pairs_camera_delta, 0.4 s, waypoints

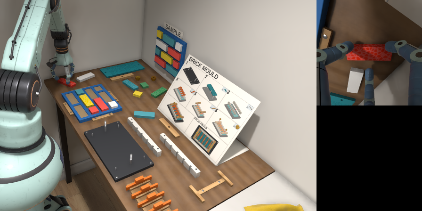R -477 -140 1502, -9 81 58, -54 -53 66, 62, tips 0 -39 146, 34 20 146, -34 20 146. Base. Camera 844, 9 -81 -58

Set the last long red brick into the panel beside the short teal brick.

position x=-2 y=+17 z=+11 rotation rx=+0.1 ry=+0.0 rz=+0.0 grip=+1 thumb thumb_x=+0 thumb_y=+0 thumb_z=+0 index index_x=+0 index_y=+0 index_z=+0 middle middle_x=+0 middle_y=+1 middle_z=+0 | base forward=+0 left=+0 turn_left=+0.0
